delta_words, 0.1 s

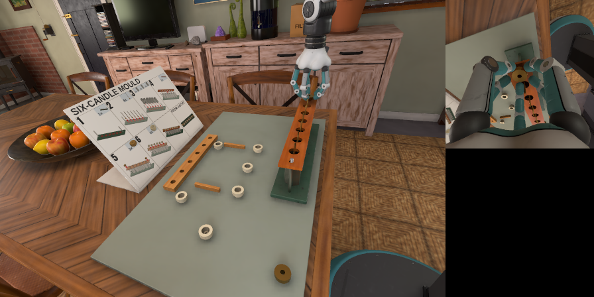R 265 305 733, 0 100 0, -7 0 -100, 35, tips 0 -26 146, 24 -8 146, 15 21 146, -15 21 147, -25 -8 146. Base. Camera 455, -7 56 83, 99 12 0

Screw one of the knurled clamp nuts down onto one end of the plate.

R left 1 down 6 tipaway 0 close 8t500504500i497501500m497495500r503496500l504502500 B500500500
